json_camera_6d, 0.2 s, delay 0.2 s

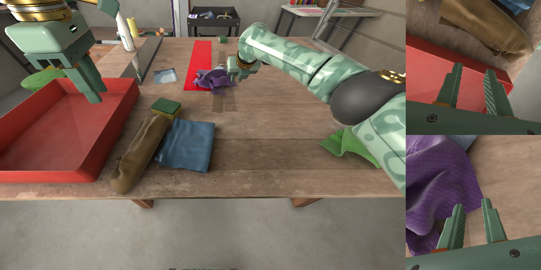R 145 -245 600, 0 10 99, 100 -7 1, 23. L -222 -91 290, -1 64 77, 17 76 -63, 29. Base. Head 0 50. Camera 346, 0 -64 -77
{"right": {"position": [0.145, -0.245, 0.600], "rotation": [-0.070, -0.993, 0.100, 0.998, -0.069, 0.010], "gripper": 0.023}, "left": {"position": [-0.222, -0.091, 0.290], "rotation": [0.986, -0.121, 0.113, 0.165, 0.762, -0.626], "gripper": 0.029}, "base": [0.000, 0.000, 0.000], "head": [0.002, 0.873]}

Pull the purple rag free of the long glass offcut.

{"right": {"position": [0.145, -0.242, 0.609], "rotation": [-0.073, -0.993, 0.094, 0.997, -0.072, 0.011], "gripper": 0.023}, "left": {"position": [-0.222, -0.091, 0.289], "rotation": [0.986, -0.121, 0.113, 0.165, 0.762, -0.626], "gripper": 0.029}, "base": [0.000, 0.000, 0.000], "head": [0.003, 0.873]}
